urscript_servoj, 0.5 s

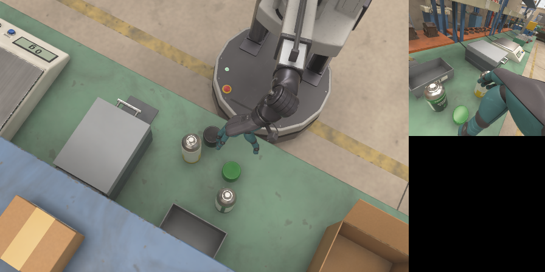R joints -14 111 94 -30 -86 88, 691 72 211, 35 20 -92, 35 -94 -8, 93, tips 15 -10 122, 21 104 119, 4 105 123, -13 106 120, -28 102 98. Torso joints 545. Camera 1099 155 1544, -28 -13 -95, -49 87 2
servoj([-0.2431, 1.9302, 0.094, -0.5299, -1.4956, 1.5322])
rq_move(0)
set_thumb([0.015, -0.010, 0.122])
set_index([0.021, 0.104, 0.119])
set_middle([0.004, 0.105, 0.123])
set_ring([-0.013, 0.106, 0.120])
set_little([-0.028, 0.102, 0.098])
set_torso([0.545])

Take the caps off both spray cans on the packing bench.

servoj([-0.2416, 1.9587, 0.098, -0.5282, -1.5203, 1.5160])
set_middle([0.004, 0.104, 0.123])
set_ring([-0.013, 0.106, 0.119])
